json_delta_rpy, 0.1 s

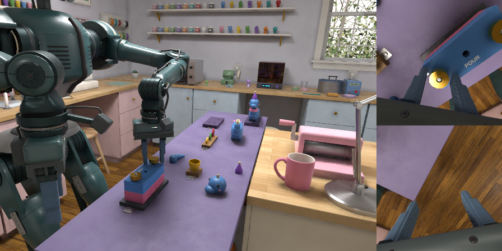R 404 -381 959, 1 0 -100, 68 -74 1, 70. L 400 -16 886, 0 1 -100, -80 -60 -1, 38. Base. Camera 732 -670 1212, -31 90 -29, 94 34 3

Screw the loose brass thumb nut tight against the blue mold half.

{"left": {"position": {"x": 0.0, "y": 0.7, "z": -0.5}, "rotation": {"roll": -0.4, "pitch": 0.1, "yaw": 11.8}}}
